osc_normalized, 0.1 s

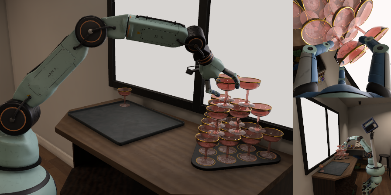R 612 -387 302, 63 -13 -76, 75 -16 64, 79, tips 0 -32 147, 48 27 148, -48 26 148. Base. Camera -387 -978 581, 67 68 -28, 72 -70 2

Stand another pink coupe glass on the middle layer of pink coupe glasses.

[0.000, 0.000, 0.000, 0.000, 0.000, 0.000, 0.09, 0.000, 0.000, 0.000, 0.041, 0.015, 0.000, -0.041, 0.014, 0.000, 0.000, 0.000, 0.000]
